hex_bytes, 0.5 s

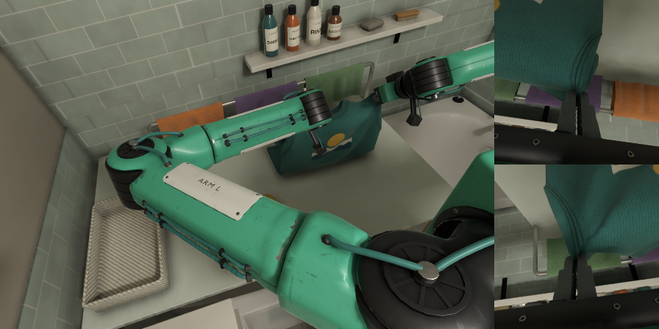R 331 554 724, -20 72 67, -96 0 -28, 4. L 52 552 637, -19 73 65, -96 0 -28, 4. Base. Camera 820, -10 74 67, 99 13 0

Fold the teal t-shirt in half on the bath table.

C0380482D7F692F7EEFB5BFF8008328009237F9F73800800800
